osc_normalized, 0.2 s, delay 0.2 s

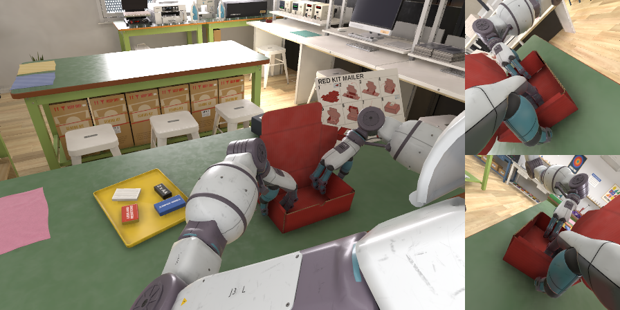R 646 -203 30, 5 13 -99, 7 99 13, 29, tips 22 35 152, 30 84 154, 6 84 154. L 649 9 26, 13 3 -99, 7 100 4, 50, tips 21 -23 153, 30 -93 154, 6 -93 154. Base. Camera 54 486 685, 75 -41 -53, -48 -88 -1

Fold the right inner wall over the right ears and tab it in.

[-0.001, -0.028, -0.002, 0.066, -0.007, 0.000, 0.97, 0.000, 0.019, 0.001, 0.000, -0.016, 0.005, 0.000, -0.007, 0.001, 0.000, 0.000, 0.000, 0.000, 0.000, 0.000, 0.11, 0.000, 0.000, 0.000, 0.000, 0.000, 0.000, 0.000, 0.000, 0.000, 0.000, 0.000, 0.000]
